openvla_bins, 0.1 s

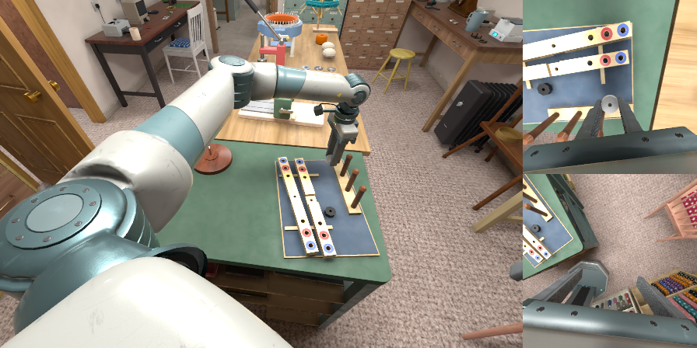R 448 182 312, 0 67 74, 75 49 -44, 128. L 253 -57 809, 0 67 74, -11 -74 67, 37. Base. Head 41 48. Camera 651, 0 -67 -74

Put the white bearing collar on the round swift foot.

128 128 128 128 128 128 255 115 119 122 128 132 132 54 128 128 128 128 128
